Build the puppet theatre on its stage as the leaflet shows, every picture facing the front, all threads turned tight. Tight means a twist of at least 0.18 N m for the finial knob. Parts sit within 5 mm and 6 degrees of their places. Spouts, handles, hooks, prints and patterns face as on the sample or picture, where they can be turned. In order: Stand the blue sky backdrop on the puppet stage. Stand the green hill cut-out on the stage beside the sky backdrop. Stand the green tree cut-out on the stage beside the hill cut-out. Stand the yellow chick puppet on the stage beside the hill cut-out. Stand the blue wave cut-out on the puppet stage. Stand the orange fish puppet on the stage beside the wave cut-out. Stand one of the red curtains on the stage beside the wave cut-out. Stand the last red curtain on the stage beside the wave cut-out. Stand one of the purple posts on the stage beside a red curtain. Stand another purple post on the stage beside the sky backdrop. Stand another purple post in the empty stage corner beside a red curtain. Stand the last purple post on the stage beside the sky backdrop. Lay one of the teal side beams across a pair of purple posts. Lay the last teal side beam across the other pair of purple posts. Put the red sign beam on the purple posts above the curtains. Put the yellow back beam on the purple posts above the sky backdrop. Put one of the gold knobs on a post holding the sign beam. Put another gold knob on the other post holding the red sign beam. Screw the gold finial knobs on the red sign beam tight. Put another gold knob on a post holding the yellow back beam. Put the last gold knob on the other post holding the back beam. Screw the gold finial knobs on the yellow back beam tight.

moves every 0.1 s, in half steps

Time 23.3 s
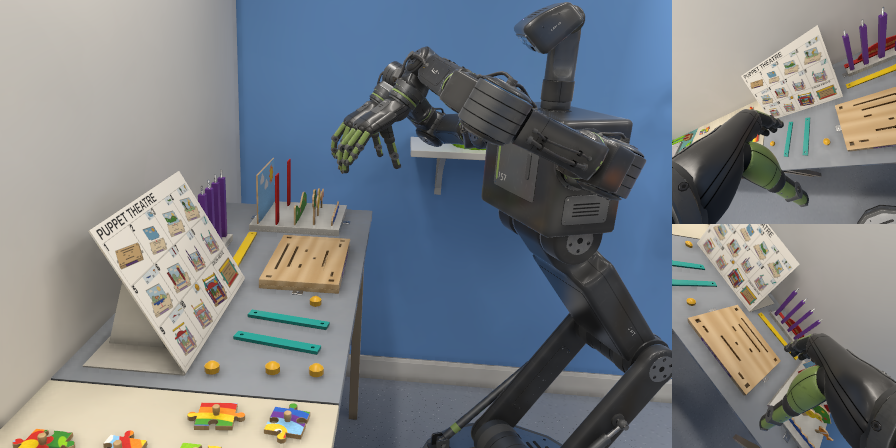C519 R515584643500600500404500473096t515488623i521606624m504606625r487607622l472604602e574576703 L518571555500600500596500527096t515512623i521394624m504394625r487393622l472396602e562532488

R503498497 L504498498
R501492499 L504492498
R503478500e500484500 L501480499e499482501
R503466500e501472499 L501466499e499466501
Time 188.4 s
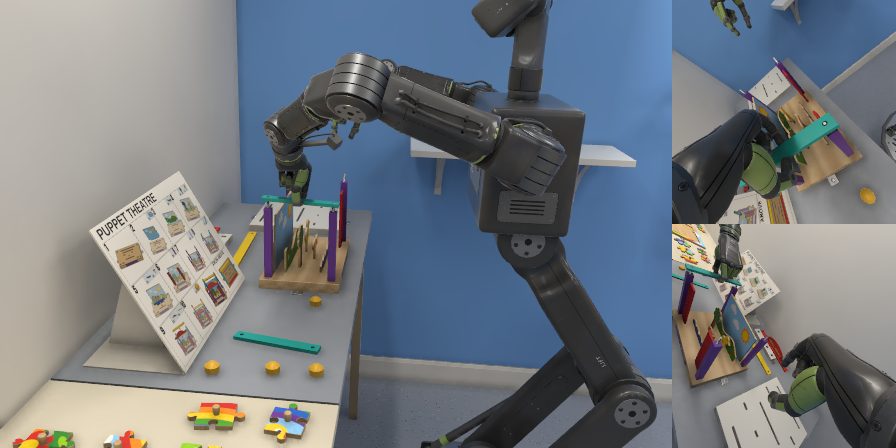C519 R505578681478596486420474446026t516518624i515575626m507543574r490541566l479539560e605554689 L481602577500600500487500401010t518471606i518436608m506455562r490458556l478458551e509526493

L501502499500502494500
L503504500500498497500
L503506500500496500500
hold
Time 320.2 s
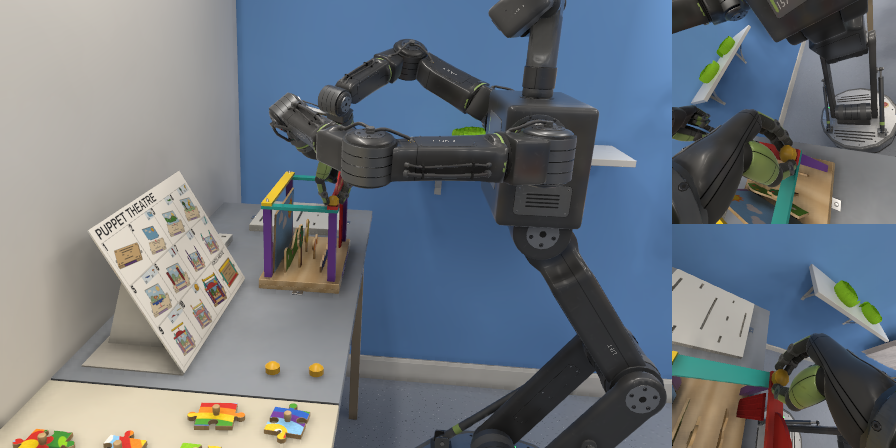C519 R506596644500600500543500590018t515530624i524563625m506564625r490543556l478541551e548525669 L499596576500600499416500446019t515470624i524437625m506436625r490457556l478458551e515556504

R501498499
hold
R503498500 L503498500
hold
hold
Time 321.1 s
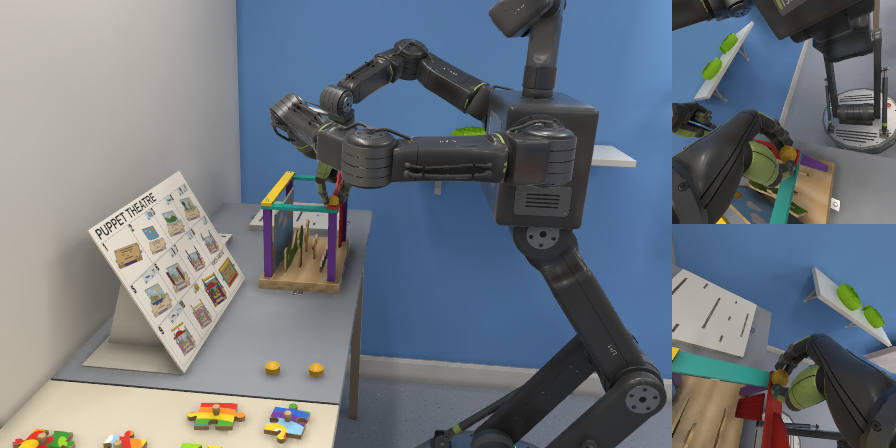C519 R506596644500600500539500592020t515529624i524564625m506565625r490543556l478541551e548525670 L499596576500600499418500442021t514471624i524436625m506435626r490457556l478458551e515556503

R503498500500486500500t500496500i500504500m500504500 L503498497500484500500t500504500i500496500m500496500
R503498497500468500500t500493500i500509500m500508500r500499502l500499501 L503498497500468500500t500507500i500492500m500492500r500501502l500501501
R503498497501450501500t500493500m500507500r500499504l500499503 L504498498500450500500t501507500i500492500m500493500r500501504l501502504
R503496497501426501500m500504500e527490524 L504498498500426500500i500495500l501503504e516494434
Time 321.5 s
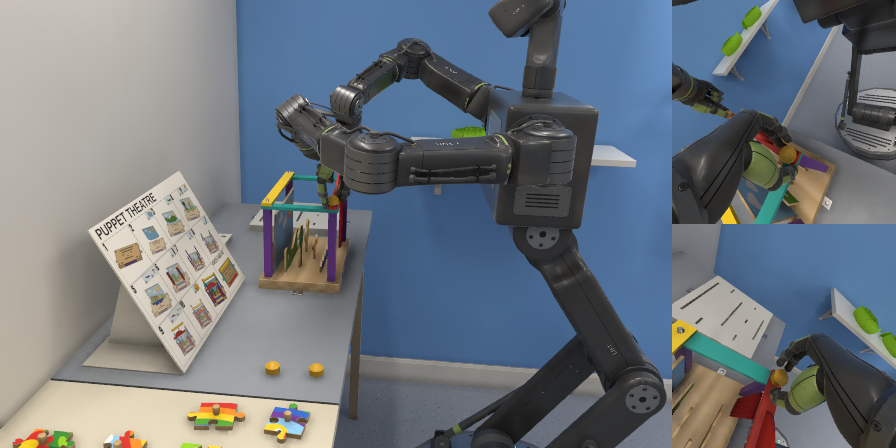C519 R506596644500600500510500599035t515522624i524572625m506572625r490542559l478540553e551524672 L499596576501600498440499420036t514478624i524428625m506427626r490458559l478460553e516556497

R503496497500410500500t500498500i499501500r500499506l501499506 L503498497501408501500m500499499r500501506l501501505
R504498498500406500500l500500504e550500547 L503496497501406501500r500500504
R503498500500410500500r500499505l500500503 L503496500501410501500r500500503l500500503e524454446
R503498500500416500500r500500502l500500502 L501496501501416499500r500500502
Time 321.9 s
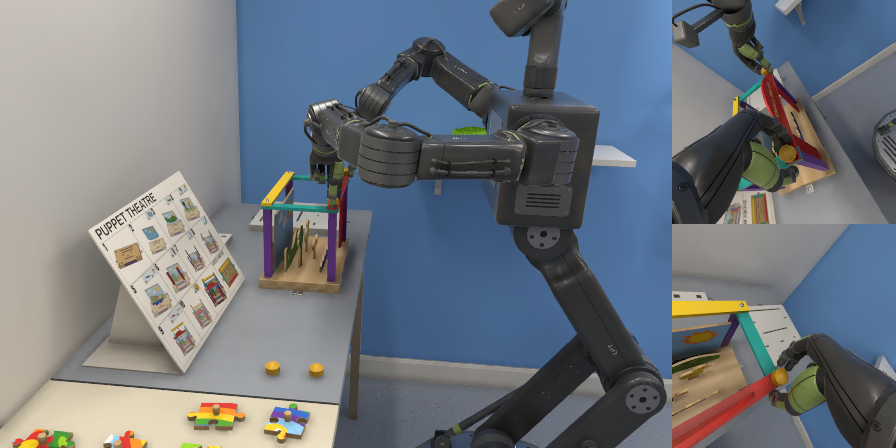C519 R507596644500600500443500582037t515521624i523572625m506573625r490540565l478540557e562524682 L499596576500600499505499400037t515479624i524427625m506427625r490459563l478461558e521550482

R503500500500422500500r500500502e560538556 L503498500501420499500r500500502l500500502
R503498500500426500500 L503498500500424500500e510452495
R503498500500426500500 L503498500500426500500r500501501l501500501e505450510
R503496500499426501500l501499501 L503498500503424500500r500501501
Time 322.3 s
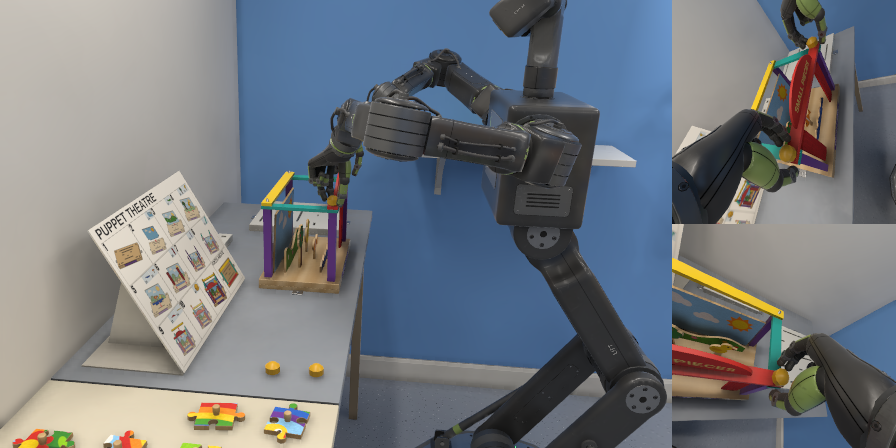C519 R507596644500600500408500538037t515521624i523572625m506573625r490541566l478540559e576531693 L500596576501600500559499419037t515479624i524427625m506427625r490459565l478461559e524539480

R503498500500424500500 L501498499501422501500
R501498499500418500500 L501496499500418500500
R501498499500416500500 L500498500500416500500e483476565
R501498499499420501500 L500498500500418500500
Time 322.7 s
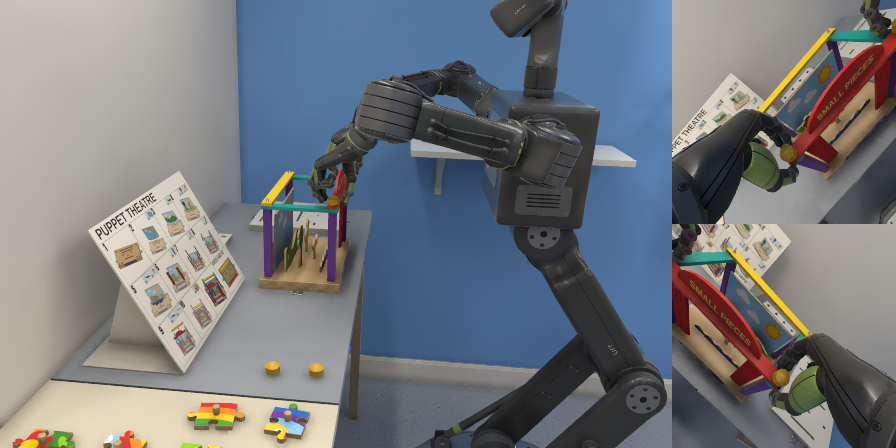C519 R507596644500600500403500478037t515521624i523572625m506573625r490541566l479539560e588540699 L499596576500600500595500468037t515479624i524427625m506427625r490460566l479461559e521534490

R501498499500424503500 L501498499500422500500
R501498499501424501500e499520504 L501498499500424500500e488488574
R501496499501422501500 L503498497501422499500
R501498499500420500500e473522497 L501498499501422499500
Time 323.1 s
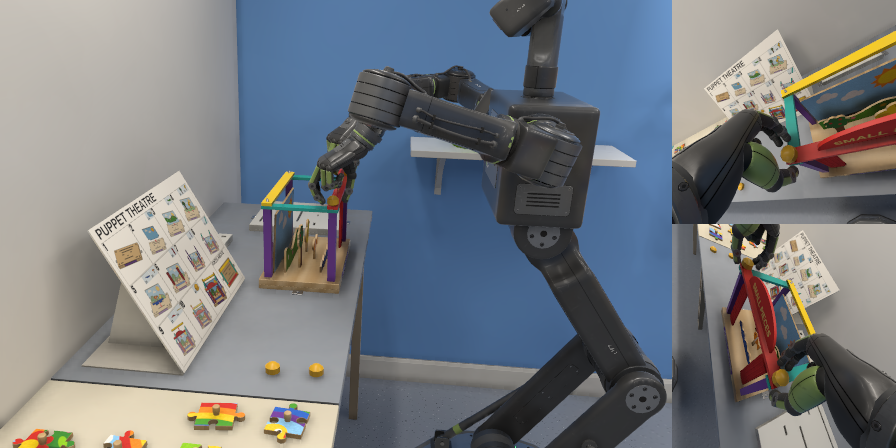C519 R507596645500600500431500428037t515521624i523572625m506573625r490541566l479539560e588544700 L499596576500600501596500526037t515479624i524427625m506427625r490460566l479461559e518531505

R503498497500414500500e454528492 L503500500500416500500e498496578
R504498498500406500500 L503500500499406499500e508478587
R503496497500400500500 L501498499499402499500e518466585
R501496496501398501500 L501496499500400500500e515484574
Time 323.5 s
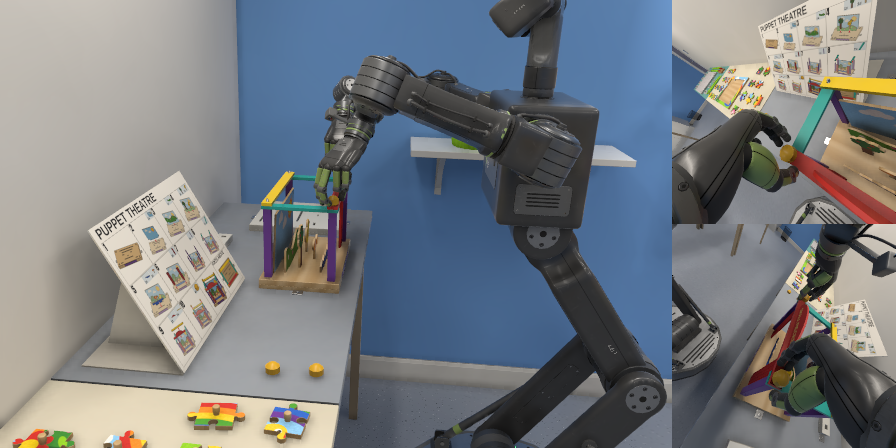C519 R507596645501600500496500400037t515521624i523572625m506573625r490541566l479539560e576547696 L499596576499600500555500583037t515479624i524427625m506427625r490460566l479461559e520527523

R501498496501404501500 L503496497501404501500e496534550
R501498496500416500500 L501498496500416500500
R501498496500442500500 L500500494500444500500
R504498498500476500500 L503498497500478500500
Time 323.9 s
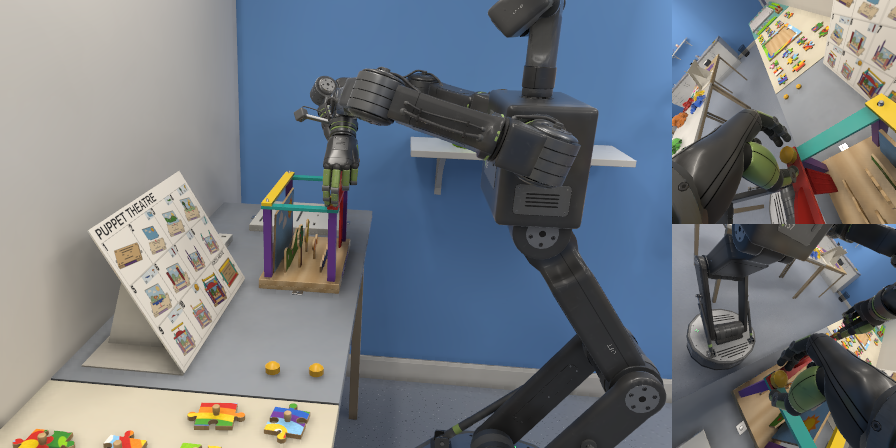C519 R506596644500600500546500411037t515521624i523572625m506573625r490541566l479539560e562547689 L498596576499600500506500600037t515479624i524427625m506427625r490460566l479461559e519533531

hold
hold
Rt500499500i500502500m500502500 L501498499501500501500
Rt500497500i500504500m500504500 L500498497
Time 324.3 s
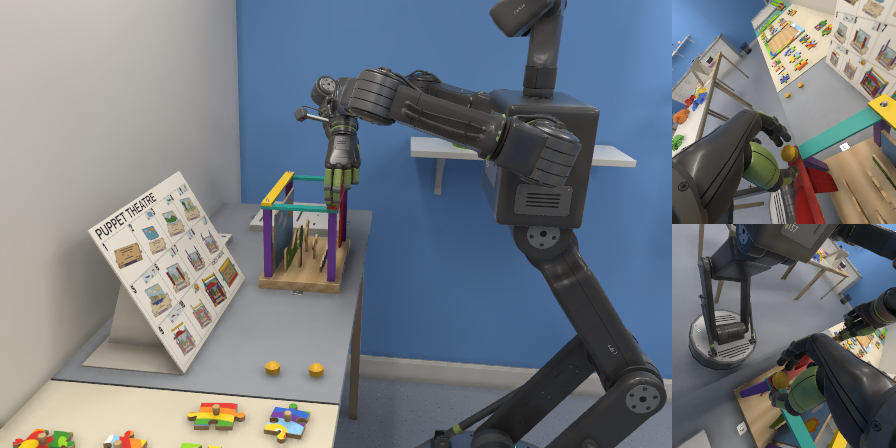C519 R507596645500600500547500412038t515520624i523573625m506574625r490541566l479539560e562547689 L499596576499600500505500600037t515479624i524427625m506427625r490460566l479461559e519533531

hold
hold
hold
R501490499
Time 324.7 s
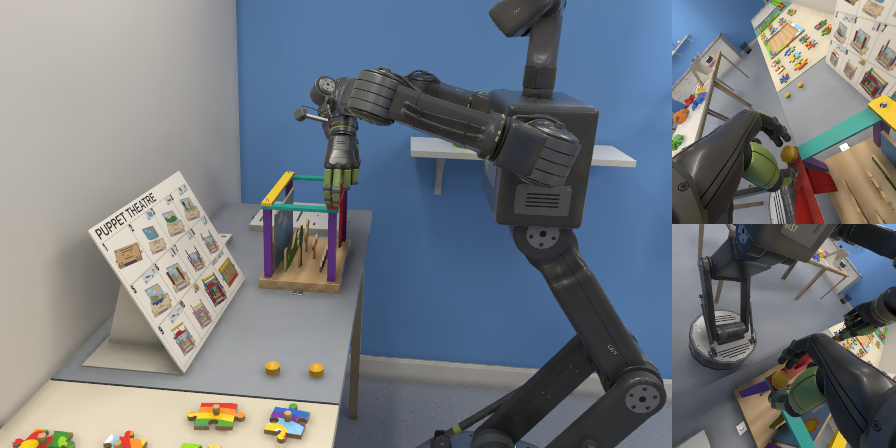C519 R507596644500600500547500412044t515518624i523576625m506577625r490541566l479539560e562547689 L499596576499600500505500600037t515479624i524427625m506427625r490460566l479461559e519533531

R501482499
R503476497
R503472497
R503474497
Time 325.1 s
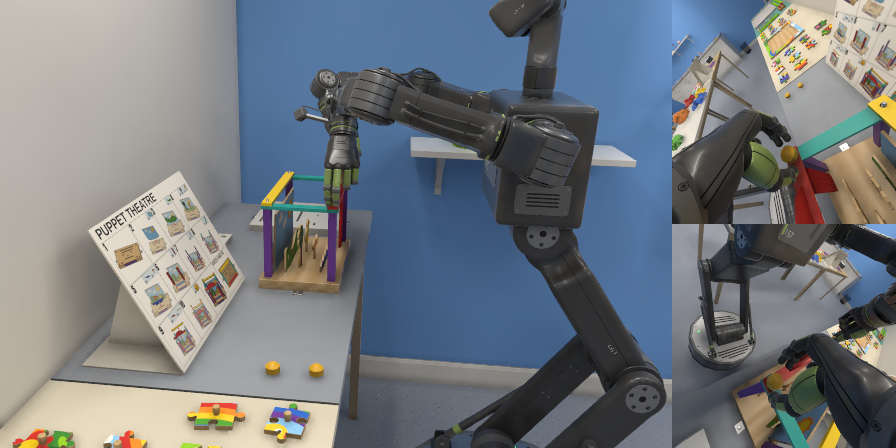C519 R507591644500600500547500412044t515518624i523576625m506577625r490541566l479539560e562546689 L499596576499600500505500600037t515479624i524427625m506427625r490460566l479461559e519533531

R501476499
R501484499
hold
R503496497
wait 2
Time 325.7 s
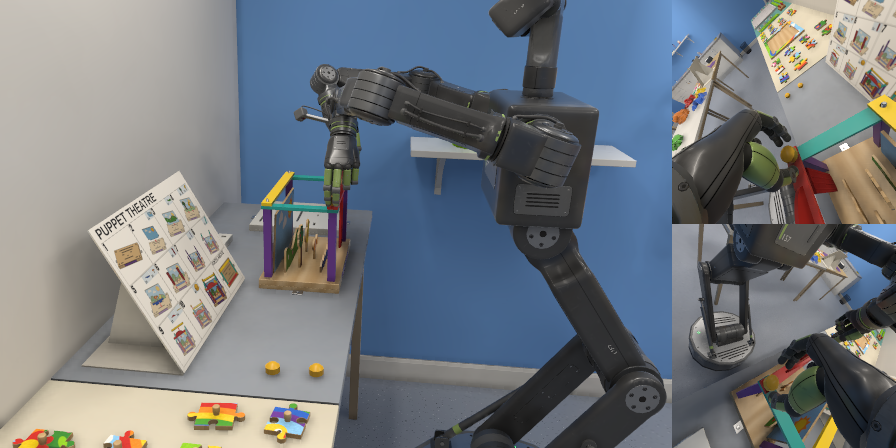C519 R507588644500600500547500412044t515518624i523576625m506577625r490541566l479539560e561545688 L499596576499600500505500600037t515479624i524427625m506427625r490460566l479461559e519533531

hold
hold
R503498497
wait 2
R501506499
R499516499
R499522499
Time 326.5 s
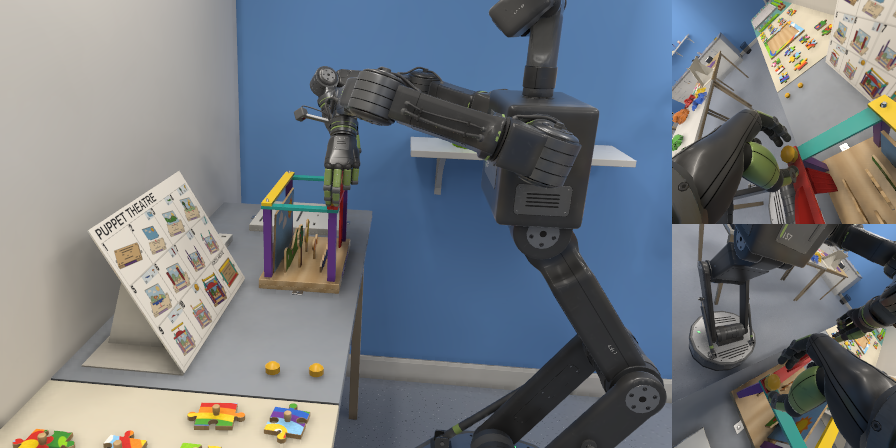C519 R506590645500600500547500412044t515518624i523576625m506577625r490541566l479539560e561545688 L499596576499600500505500600037t515479624i524427625m506427625r490460566l479461559e519533531

R501524499
R503522497
R503516497
R501508499
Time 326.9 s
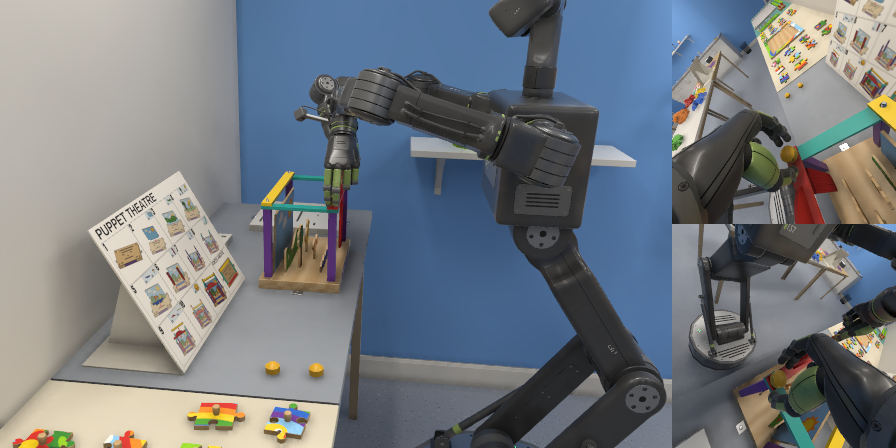C519 R506596645500600500547500412044t515518624i523576625m506577625r490541566l479539560e561548689 L499596576499600500505500600037t515479624i524427625m506427625r490460566l479461559e519533531

hold
hold
hold
R503496497t500512500i500488500m500489500 L501500499t500490500i500510500m500510500
L500500497t501497500i500502500m500501500
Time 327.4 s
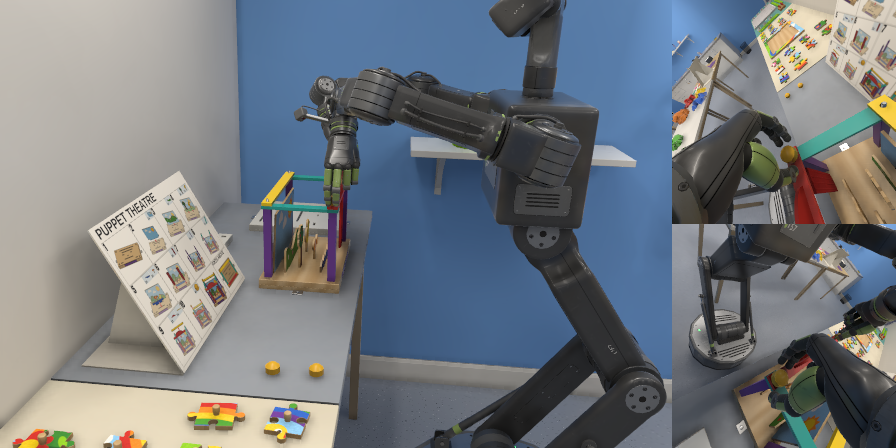C519 R506596645500600500547500412039t515520624i523574626m506574625r490541566l479539560e561548689 L499596576499600500505500600034t515478624i524429625m506429625r490460566l479461559e519533531

R503496497t500511500i500489500m500489500 Lt500497500i500503500m500502500
Rt500503499i500498499m500499499 L503500497t500497500i500504500m500504500
Rt501508498i500496499m500497499r500500498l500501498 Lt500497500i500505500m500504500
R503498497501504501500t501515496i499494498m500494498r500500497l501500497 L503498497500504500500t500497500i500505500m500504500
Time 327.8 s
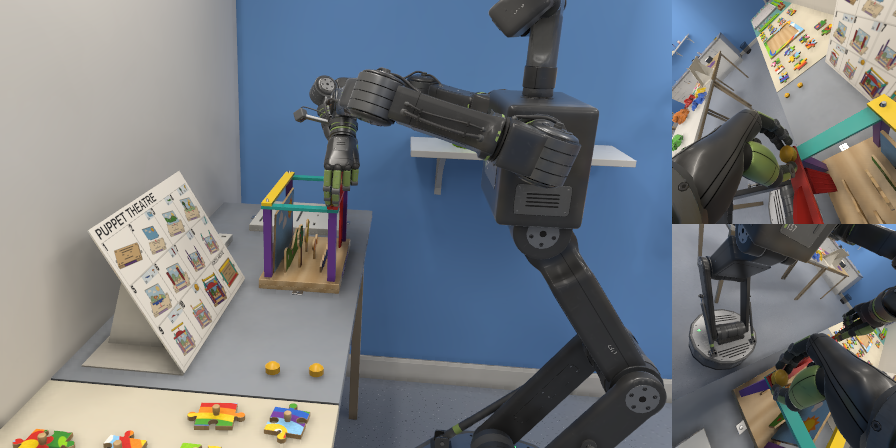C519 R506596645500600500547500412021t515529624i524565625m506566625r490541566l479539559e561548689 L499596576499600500505500600023t515473624i524435626m506434625r490460566l479461559e519534531

R503498497501524501500t501512496m500494498l501500497e516494509 L503498497500524500500t500499500i499501500m500500501e497504495
R503498497500548500500t501510498r500500497l501500497 L503498497500550500500t501493498i499504499m500502499r500500499l500500499e502484486
R504498498500574500500t501509498r500500497 L504498498500576500500t501489497i499505498m500505498r500500497l500500497e507462474
R504498498500594500500l500500498 L504498498499594501500t500492498m500503498l501500497
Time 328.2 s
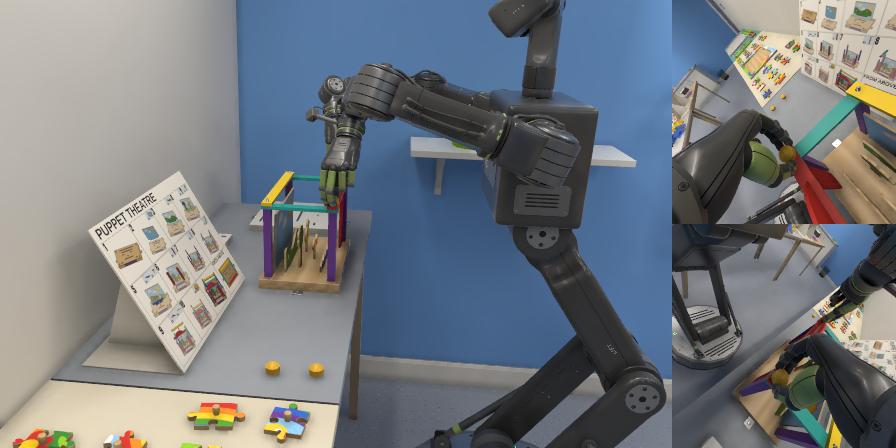C519 R506596645500600501514501401019t515530624i524564625m507565625r490540562l479539555e569547693 L499596576499600500540500592020t516471624i524437625m506435625r490460564l479461558e520530527

R505498497500602500500t502512496i499494498m499494498r500500497l500500498 L504498496500600500500t499492498m500504499r500500497
R504498496500602500500t502514496i499493498m499493498l500500498 L503498497500602500500t499491498i499505499r500500497l501499498e503478430
R500498494499596501500t503515495r500501497l500501498 L503498497501596501500t499489497m500505498l501500498
R501498496499588501500i499493498m500492497l500501498 L501498496500586500500t499487496i499506498m500506497r500500497l500500498
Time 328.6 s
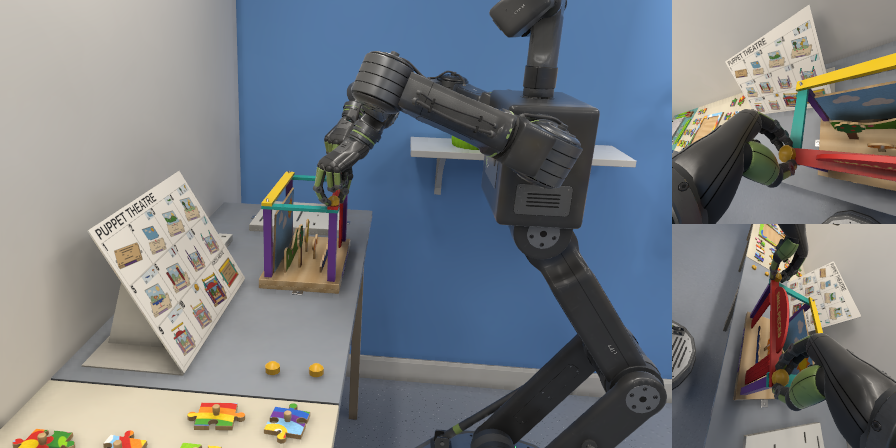C519 R507596644500600501442501418019t514531624i524563625m506565625r490540559l479540553e585548700 L499596576499600500592501539019t516470624i523437625m506435625r490460561l479460555e520525513

R503498497500584500500e532492507 L501498496500582500500t499487496i499507498l500500498
R503498497500582500500i499492498r499501498l500501499 L501498499500580500500t499485496i499508498m499508498r500499497l500500498
R501498496500580500500 L503498497500580500500l500499498e511510424
R501498499500584500500 L503498497500582500500r500499498
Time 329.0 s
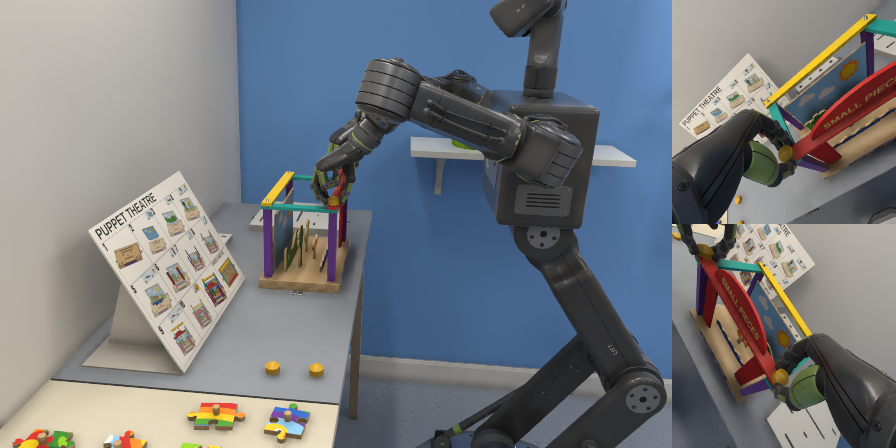C519 R507596644500600500406500467018t515531624i524563625m506565624r490542556l478541551e589547700 L500596576500600500598500478018t516470624i523438625m506436625r490459558l479460553e522527496

R501498499500586500500r500502499l500501500e463498491 L501498496500584500500
R500498497500584500500 L500498497501582499500t499487496i499506498m500507497r500499499l500499499
R500498497500578500500 L500498497501576499500t499489496m500506497
R500498497500574500500 L500498497501572499500t499490497i500505499m500505498r500499499l500499499e508518470
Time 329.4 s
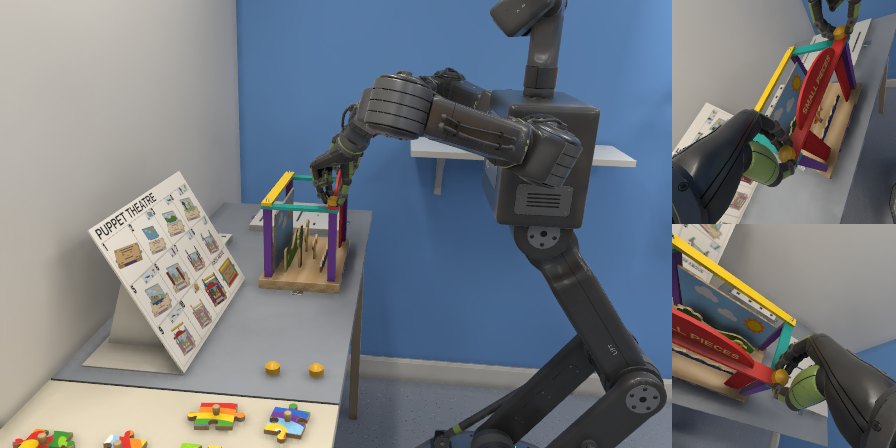C519 R507596644500600500404500528018t515531624i524563625m506565624r490543556l478542551e579545697 L500597576501600500567500426018t515470624i523438625m506436625r490458557l478459551e524532483

R501498499500572500500e433476467 L500498497500572500500t498490497r499499499
R501498499500570500500e434470463 L501498499500570500500t499487496i499505498m500506498
R501498499500570500500 L501498499500570500500r500499500e484570497
R501498499500576500500e433478455 L501498499501576501500t499488497r500499500e479604508
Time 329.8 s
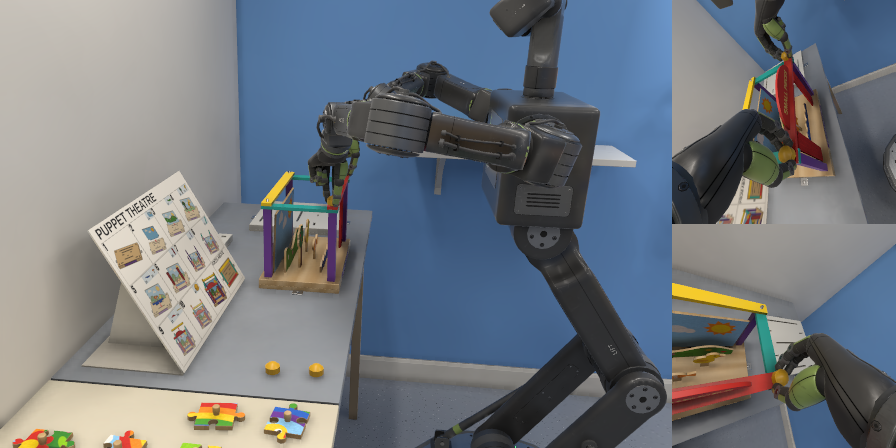C519 R506596644499600500432499574018t515531624i524563625m506565624r490543556l478542551e565540690 L500597576501600499520499402018t515470624i523438625m506436625r490458556l478458551e523541480

R503498497500586497500e434460442 L500498497500586500500t499487497e475596531
R503500497500594497500e439436430 L500498497500596500500t499485496i499507498m500507497
R501498499500600500500e449436428 L501498499500602500500m500508497
R501498501501598501500e458452433 L503498500501598501500
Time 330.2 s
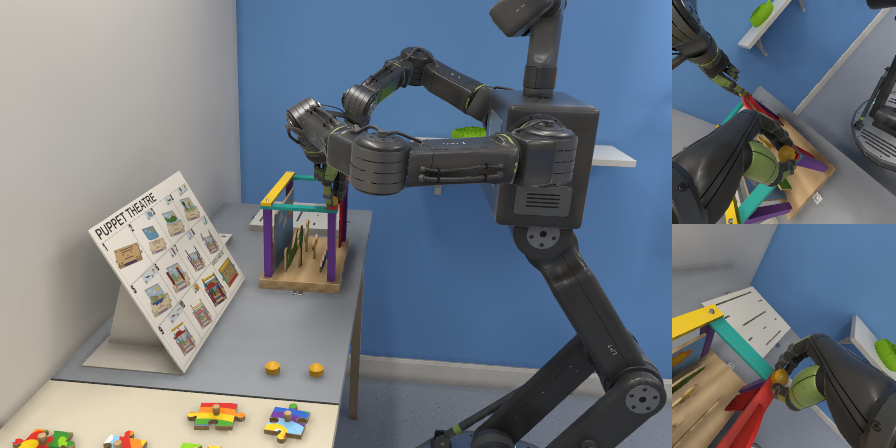C519 R506596643500600500496500600018t515531624i524563625m506565624r490543556l478542551e553528676 L499597576501600499452500413018t515470624i523438625m506436625r490457556l478458551e518555491

R501498501500588500500e468466445 L504498501501588501500t499487496
R503498500500566500500 L504498501499568501500m500507497
R504498498500532500500e489494482 L503498500499534501500i500506499
R504498498 Lt499488497m500507498
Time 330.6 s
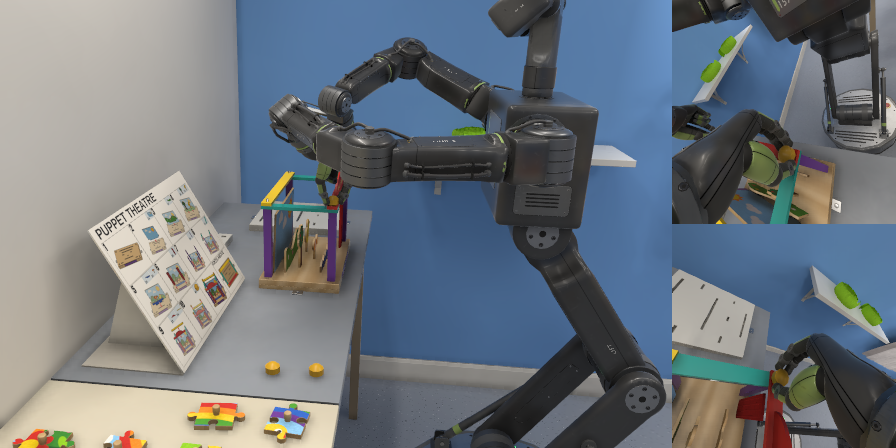C519 R506596644500600501543499590018t515531624i524563625m506565624r490543556l478542551e548523668 L499597576501600499416500445018t515470624i524438625m506436625r490457556l478458551e515556504

hold
Lt499489497i499505499
L501498499t499491497i499503499m501505498
R501498499500498500500t501508498i499496499m500496499 L501498499500498500500t499495499i499502499m500503499
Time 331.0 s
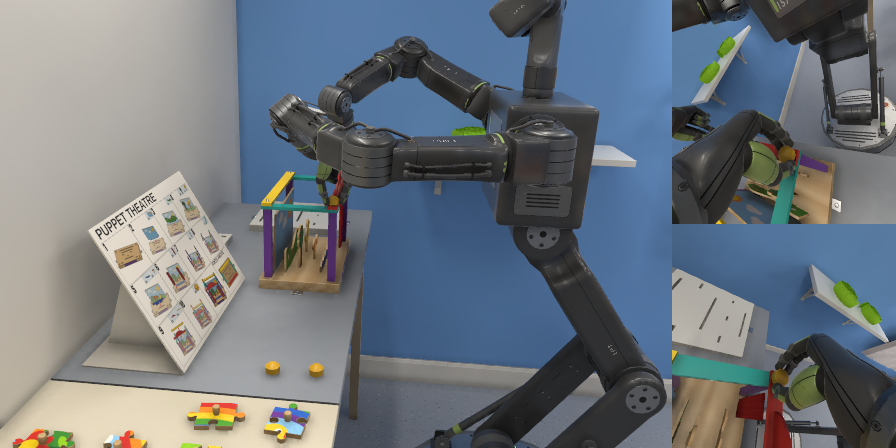C519 R506596644500600501543499590018t515531624i524563625m506565624r490543556l478542551e548523668 L499597576501600499416500446018t514470624i524438626m506436625r490457556l478458551e515556504

R503498500500494500500t500501500i500499500m500499500 L501498499500494500500t500499500i500501500m500501500
R504498498500492500500t500498500i500502500m500502500 L501496499500490500500t500502500i500498500m499498500
R504498498500490500500t500496500i500504500m500504500 L503496500500488500500t500503500i500496500m500496500
R503498497500478500500t500493500i500508500m500508500r500499502l500499501 L503498500500478500500t500508500i500489500m500491500r500501502l500501501
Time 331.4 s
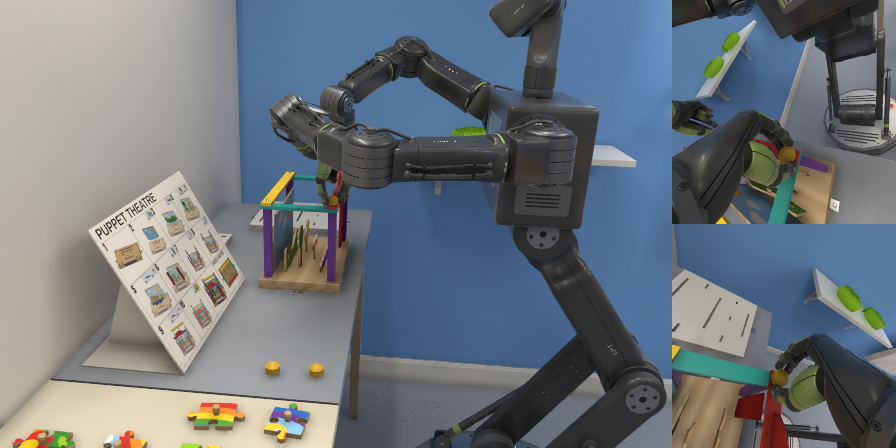C519 R507596644500600501538499592023t515528624i524565625m506567625r490543556l478542551e549523669 L499596576501600499420500440023t514473624i524436625m505433626r490457556l478458551e515556502

R503498497500460500500t500492500i500508500m500506500r500498504l501498503 L501498499499462501500t501508500m500493500r500503503l500502504
R504496498500442500500t500495500i500505500r500496505l501498506 L503498497499442501500t501505500m500496500r500502506l501503504
R504496498500420500500r500499506l500499504 L504496498501418501500r500500505l501501505e518490428
R504498498499406501500r500500504e548492542 L503496497501406501500m501501500r500500503
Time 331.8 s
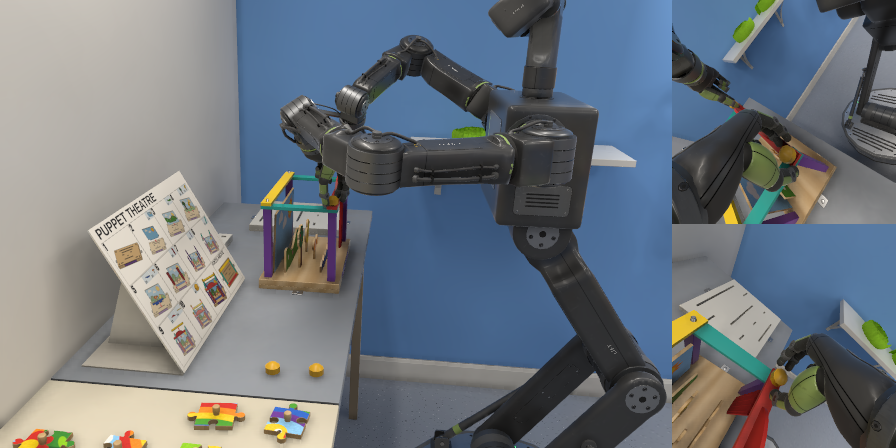C519 R507596644500600501495500600037t515521624i524573625m506573625r490540561l478540556e554522674 L499597576500600499453499412038t515480624i524427626m506427626r490459561l478461555e518555491

R504498498499404501500r500501503l500500502 L503496497501404501500r500500502l501500503
R504498498500406500500r500500502 L503498500501406499500r500500502l500500502e523452453
R503498500501416501500r500500502e559544563 L503498503501414499500r500500502l500500502
R501498501501422501500l501500501 L501498501503422500500r500500502
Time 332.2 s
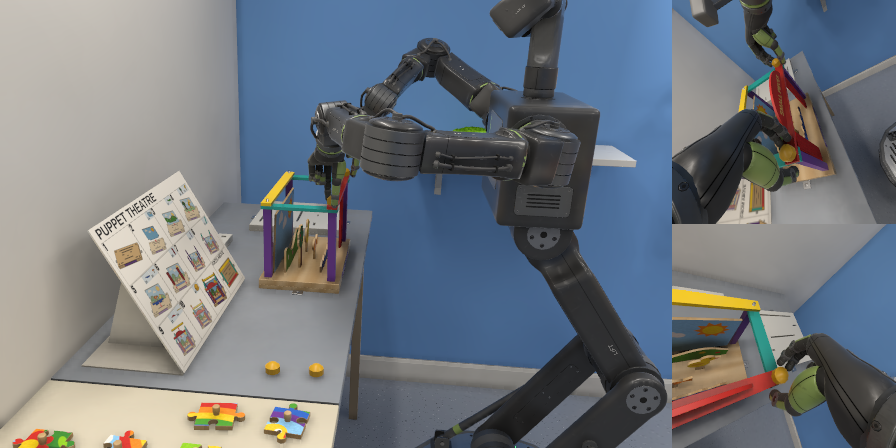C519 R507596643500600500431499573037t515521624i524573625m506573625r490541565l478540558e567526686 L499596576501600499521499402038t515480624i524427626m507427626r490459564l478461559e523545480

R501500501500424500500 L501498501503424500500
R501498499500426500500r500499501e567550545 L503498500500424500500r500501501e500456516
R503496497500426500500l500499501 L504496498500424500500
R503498500500422500500 L501496499500420500500
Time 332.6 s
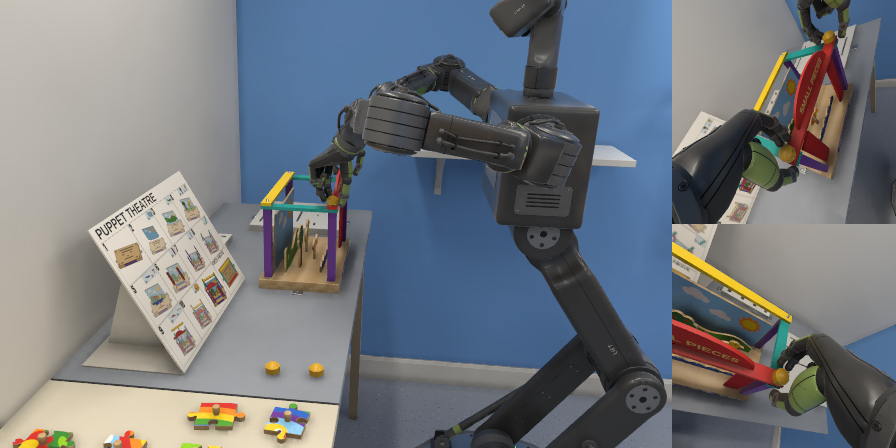C519 R507596644500600500403500524037t515521624i524573625m506573625r490540566l479539559e581536696 L500596576500600500570500429038t515480624i524427626m507427626r490460566l478461559e523536483

R503498500500418500500 L500498500500416500500
R503498500500420500500 L500498500500418500500
R501498499499420501500 L501498499500420500500e485480572
R501498499499422501500 L501498499500422500500
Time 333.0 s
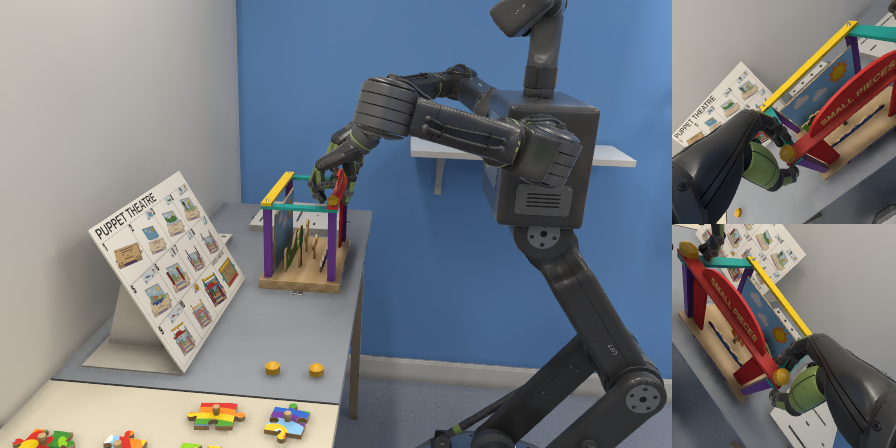C519 R507596644500600500407500463037t515521624i524573625m506573625r490540566l478539559e590543700 L499596577500600500599500483038t515480624i524427626m507427626r490460566l478461559e520533496

R501496499501422501500 L501498499500422500500
R501498499501422501500e476524497 L501498499500422500500e493494574
R503498497500420500500 L503498497500420500500
R504498498500412500500 L504498498500414500500e502492579
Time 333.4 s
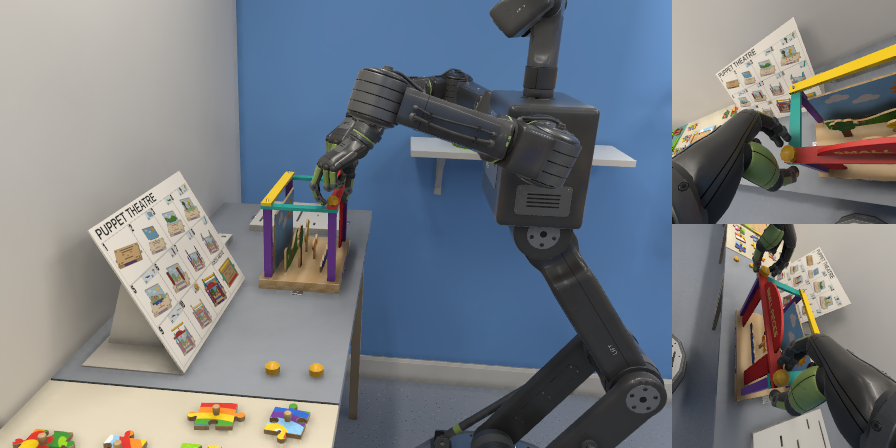C519 R507596644500600500443500418037t515521624i524573625m506573625r490540566l478539559e585546699 L499596576499600500591501542038t515480624i524427626m507427626r490460566l478461559e518531512

R501496496501408501500 L503500500500410500500e512474580
R501498496500414500500 L501498499500416500500e519466573
R503498497500434500500e446508479 L501496499500436500500e519470554
R503496497500466500500 L503496497500468500500
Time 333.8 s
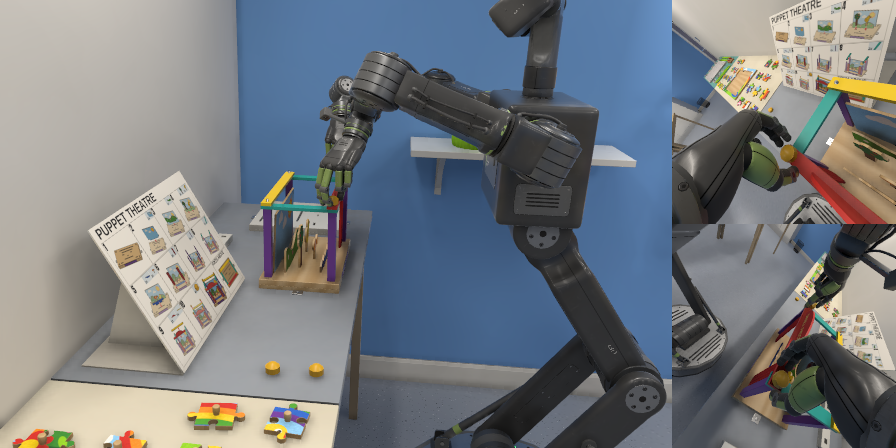C519 R507596644500600500501500400037t515521624i524573625m506573625r490540566l478539559e573546695 L499596577499600500550501586038t515480624i524427626m507427626r490460566l478461559e521525527

L503498497
hold
L503498497501500501500
hold
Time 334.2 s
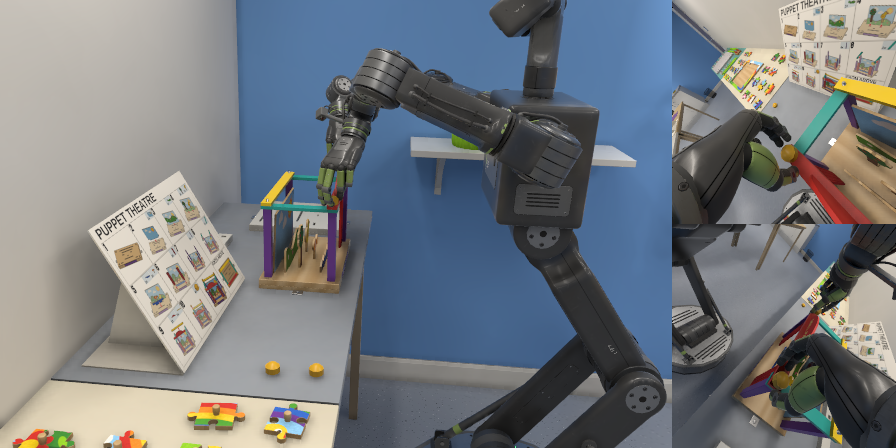C519 R507596644501600500506500400037t515521624i524573625m506573625r490540566l478539559e572547695 L499596577499600500547501588038t515480624i524427626m507427626r490460566l478461559e521525528

L501498499500500500500
hold
Rt500502500i500497500m500498500 Lt500496500i499505500m500504500
R500498497500496500500t500511500i500488500m500489500 L500500497500498500500t500488500i499513500m500513500
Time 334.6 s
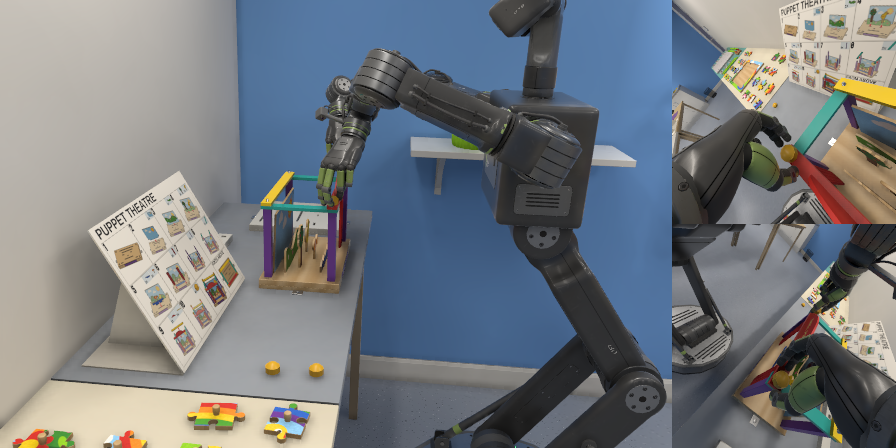C519 R507596644501600500505500400036t515521624i524572625m506573625r490540566l478539559e572547695 L499596577499600500547501588036t515479624i524428626m507428626r490460566l478461559e521525528

R497498497500494500500 L498500496500494500500t500488500
R497500497501494501500t500510500i499495500m500490500 L498500496500494500500t500497499i500503499m500502499
Rt501500500i499499500m500499500 Lt501489497i499505498m499504497r500499499l501500499
R501498499500500500500t501511497i499495498m500496498r500501498l501501499 Lt503478492i499509496m499508495r500500497l501500497
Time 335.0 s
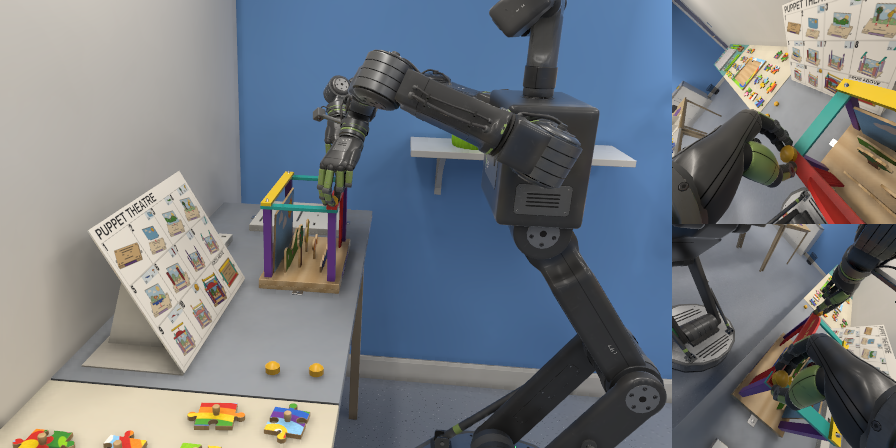C519 R506596644500600501509501400021t515528625i524564626m506564626r490540566l478539559e570547694 L499596576499600500544501590021t515472624i524436625m506436625r490460566l479461559e521526528

Rt502521492i498489496m500491495r500500497l501500497 Lt503474491i498513496m499512495
Rt502525491i498487496m500488495r500500497l501500497 Lr500500497
R503498497500516500500t502522492i498489496m500489495r500500497l501500497 L503498497500516500500t504476491i498514495m500512495r500500497l501500498
R503500497500536500500t501517495i499490498m500491497r500500497 L503500497500536500500l501499498
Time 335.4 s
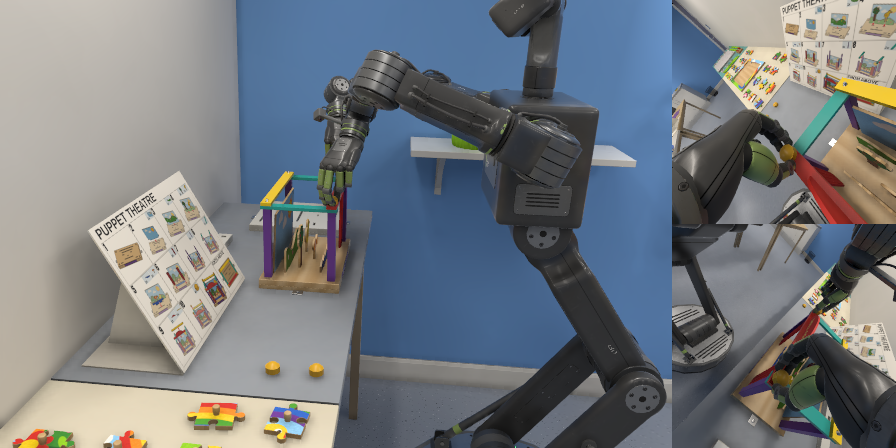C519 R506596644501600500504500400018t515530624i524562625m506564625r490540563l479539556e571547694 L498596576499600499548501588018t515470624i524436625m506438624r490460562l479461556e521525528

R503502497501556501500r500500497l500500498 L503500497501556501500r500500497l500500498e502484467
R503502497501574501500t502518494m499490496r500500497l500500498 L503502497501572499500t502476491m499510496l500500498
R503502497500582500500t504521493i498491497m499488496l500500498e559498520 L504502496500580500500r500499497l500500498
R503502497500582500500t505524491i498490496m499487495r500501497l500501498 L503502497500582500500
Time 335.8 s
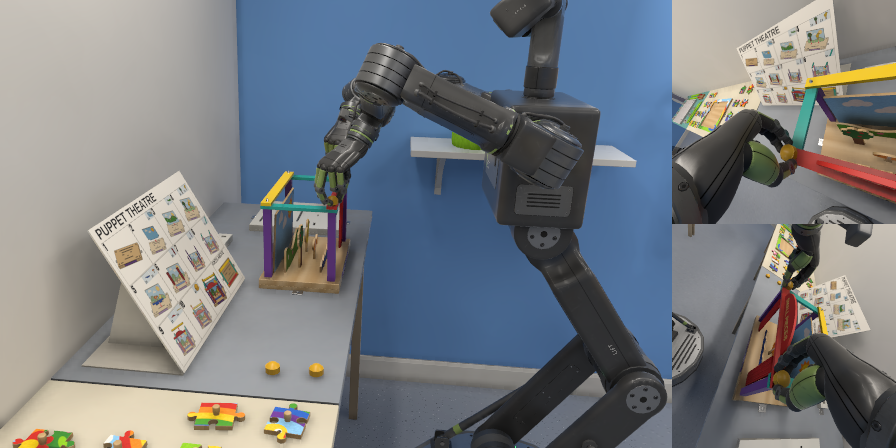C519 R507596644500600500455500411018t513530624i524560625m506564625r490540559l479539554e582547699 L499596576499600500585501553017t516469624i524436625m506438624r490460559l479460553e522522518

R501502499500576500500t506525491l500501498 L501502496500576500500e503496436
R500502497500566500500 L501502496500566500500t500476491r499499498l500499499
R501502499499544501500m499486494r499501499l500501499 L503500497500542500500
L503500497500516500500
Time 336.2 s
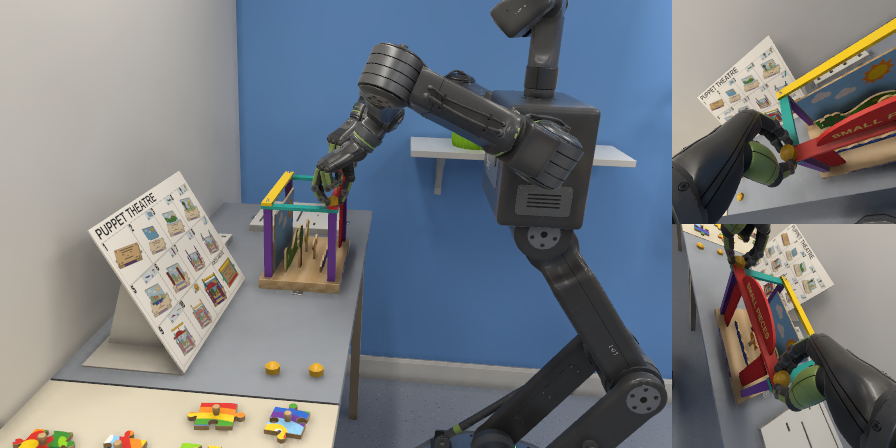C519 R507596644499600500419499441017t514530624i524560625m506564625r490541557l479541552e589547700 L499596576499600500600501508017t516469624i524436625m505438624r490459557l478459552e522522505

Lr500498499l500499499
Rr500501499l500501499
hold
R501500499501502499500
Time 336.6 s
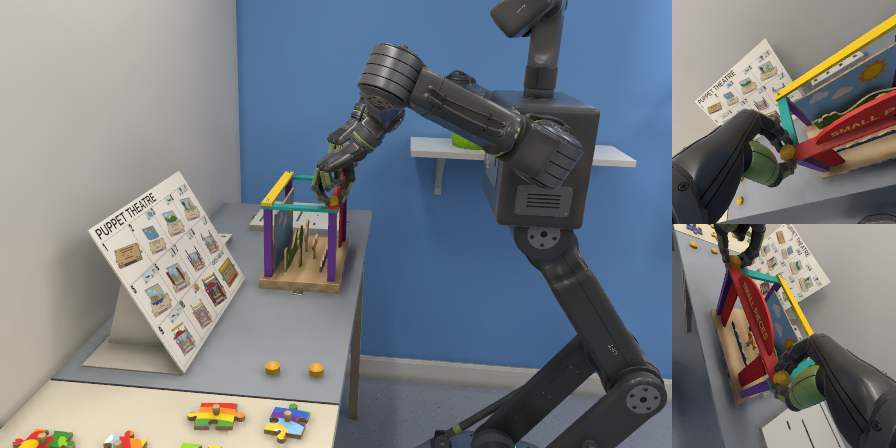C519 R506596644499600499418499442016t515531624i524560625m506564625r490542556l478542551e589547700 L499596576499600500600501506017t516469624i524436625m505438624r490457556l478458551e522522505

R501502499501516499500 L501502496501504499500
R501502499501534499500 L500502497501512499500
R501502499501556499500 L503500497500518500500
R501502499501572499500e486486495 L503500497500524500500
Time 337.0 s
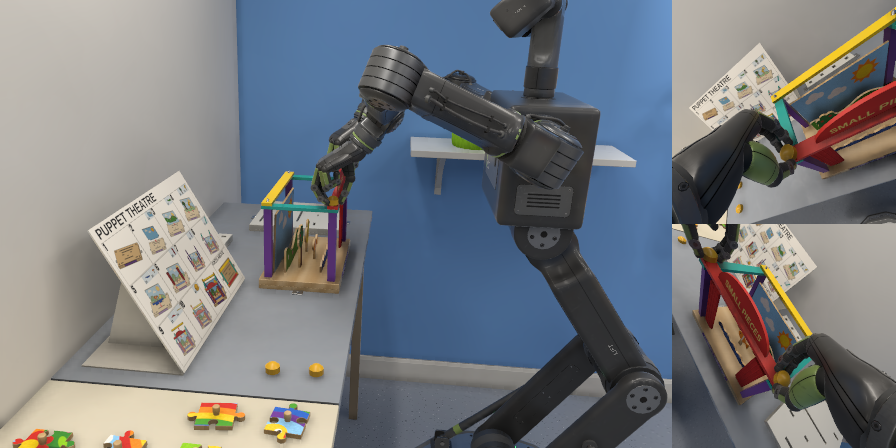C519 R506596644500600499407500464016t515530624i524560625m506564625r490542556l478542551e589547700 L499597576500600501600500497017t516469624i524436625m505438624r490457556l478458551e522522502

R501502499501578499500 L500502497500528500500
R500502500503582500500 L500502497500530500500
R500502500503578500500 L501500496500528500500e506502476
R501502501501570499500 L501500496500524500500
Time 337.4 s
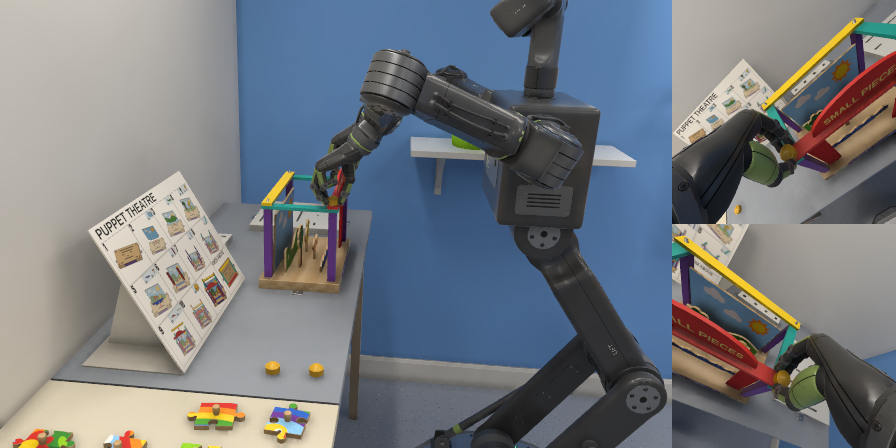C519 R506596643499600500402499522016t515530624i524560625m506564625r490542556l478542551e580543697 L499597576500600501597501476017t516469624i524436625m505438624r490457556l478458551e523523496

R503502500500546500500e461480481 L501502499500516500500
R503500500503520500500
L503500497
Lt500476491
